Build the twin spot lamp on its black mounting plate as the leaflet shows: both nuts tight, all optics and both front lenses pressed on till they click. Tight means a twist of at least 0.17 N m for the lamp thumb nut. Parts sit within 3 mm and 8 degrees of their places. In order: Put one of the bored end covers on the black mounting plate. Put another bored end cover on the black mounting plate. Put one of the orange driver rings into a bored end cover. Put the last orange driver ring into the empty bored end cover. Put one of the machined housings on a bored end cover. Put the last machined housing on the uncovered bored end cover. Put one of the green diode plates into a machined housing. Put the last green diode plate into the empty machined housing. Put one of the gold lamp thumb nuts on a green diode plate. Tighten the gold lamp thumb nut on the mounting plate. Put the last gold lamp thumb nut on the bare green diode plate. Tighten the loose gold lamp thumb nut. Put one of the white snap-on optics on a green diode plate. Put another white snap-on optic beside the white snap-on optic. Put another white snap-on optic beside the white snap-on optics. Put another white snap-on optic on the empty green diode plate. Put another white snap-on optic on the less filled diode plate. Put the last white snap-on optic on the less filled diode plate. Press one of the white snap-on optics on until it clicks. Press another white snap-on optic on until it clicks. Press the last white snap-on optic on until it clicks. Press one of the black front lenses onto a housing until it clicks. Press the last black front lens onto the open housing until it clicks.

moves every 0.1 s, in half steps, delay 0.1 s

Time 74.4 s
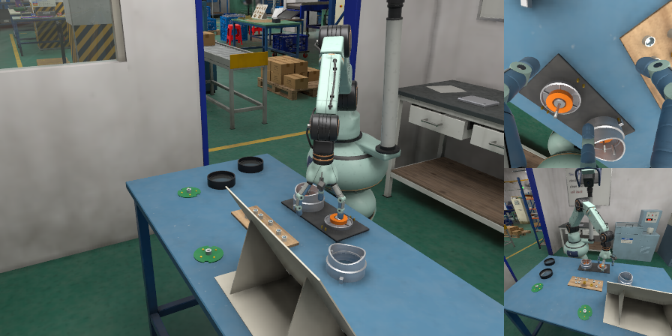C523 R548660543500600501422499562119t500432647i558534647m441534647e565551615

R502502396498478501500
R502502405498480501500
R502500421497482499500
R500500438497486499500
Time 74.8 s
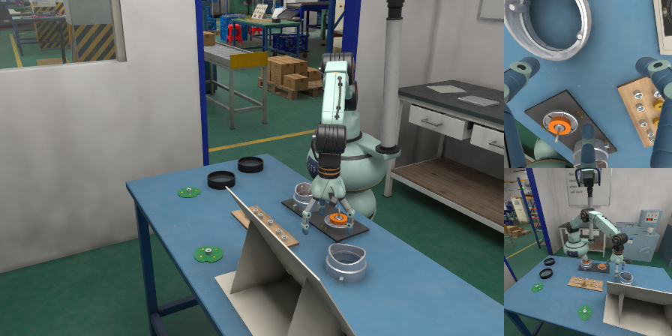C523 R548660521500600501412499548119t500432647i558534647m441534647e566571602

R501500461498492501500
R499500482
hold
hold
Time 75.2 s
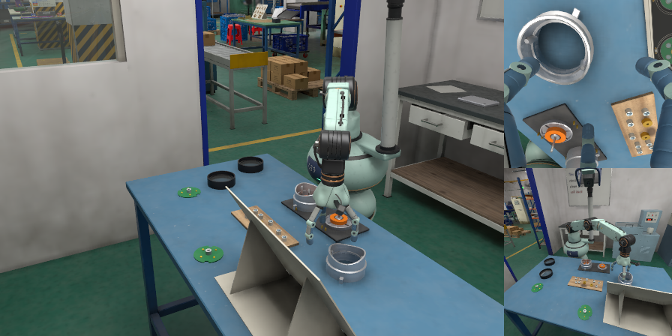C523 R549660512500600501409500542119t500432647i558534647m441534647e567586596

R500500500
B499502500
B496509500
B491517500
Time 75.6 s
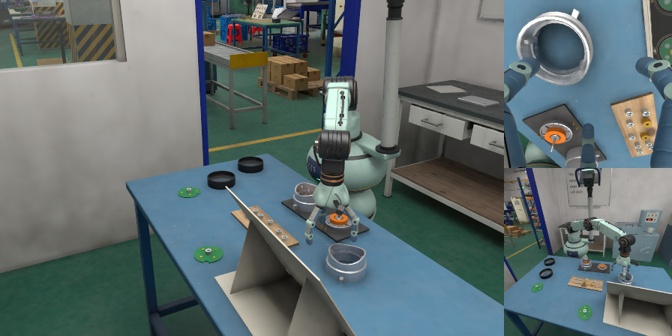C523 R549660512500600500409500542119t500432647i558534647m441534647e567585596

B488524500
B487527500
B488525499
B490519499
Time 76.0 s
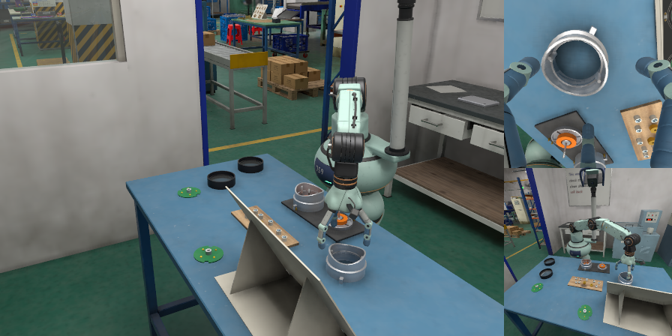C523 R557660506500600500409500542119t500432647i558534647m441534647e575585590

B495510500
hold
hold
hold
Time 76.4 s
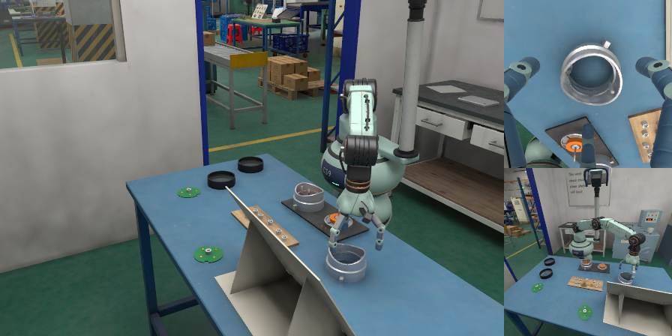C523 R562660502499600500409499542119t500432647i558534647m441534647e580585587

hold
hold
hold
hold
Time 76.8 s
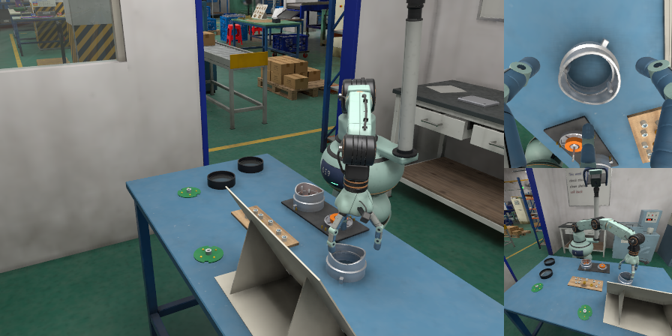C523 R562660503500600500409500542119t500432647i558534647m441534647e580585587

R495522512t500501500
R494542522500502500500t500507500i492495501m508495501
R495552519t500502500i499499500m502499500
R498550508t500509501i490494501m510494501
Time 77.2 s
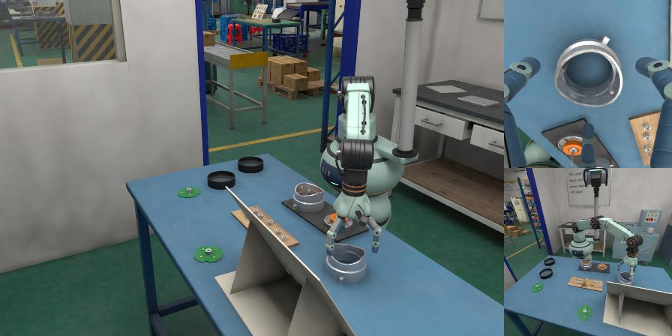C523 R561665505500600500409500542116t500434647i557533647m442534647e579583588

R498544501t500498500i503502499m498501499
R499530498
R500516500t500495499i505503499
hold
